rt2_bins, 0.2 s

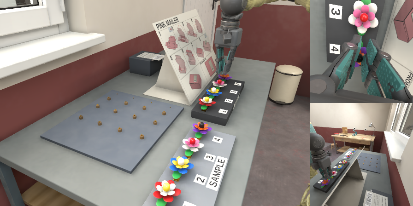R 469 -361 92, 0 1 -100, 89 -45 0, 12. Base. Camera 594 529 404, 13 -87 -48, -99 -16 1

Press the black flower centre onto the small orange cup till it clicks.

0 128 128 127 128 128 128 254 128 128 128
